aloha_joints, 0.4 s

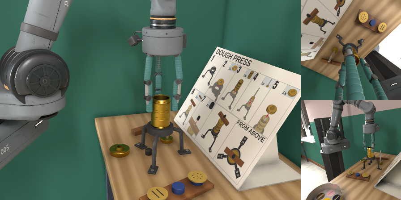R joints -6 -42 14 110 -18 65 11, 428 252 160, 0 0 -100, 33 -94 0, 62. Torso joints 711. Base. Camera 525 -483 438, -16 93 -34, 98 17 1
[-0.107, -0.733, 0.250, 1.922, -0.313, 1.137, 0.198, 0.48, 0.711, 0.000, 0.000, 0.000]

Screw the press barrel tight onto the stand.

[-0.036, -0.829, 0.269, 1.892, -0.314, 1.145, -0.631, 0.48, 0.711, 0.000, 0.000, 0.000]
